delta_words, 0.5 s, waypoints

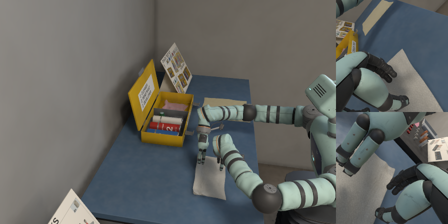R 173 866 1117, 1 100 0, -26 0 -97, 36, tips 13 15 104, 18 63 105, 3 63 105. L 250 866 1076, 0 100 0, -11 0 -99, 37, tips 13 -15 104, 17 -64 105, 3 -64 105. Base. Camera 946, 1 49 87, 100 -2 0

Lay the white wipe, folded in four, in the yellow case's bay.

R left 1 down 1 near 8 ccw 5 open 1t500500500i500501500m500501500 L right 3 down 2 away 7 cw 4 open 1t500500500i500499500m500500500
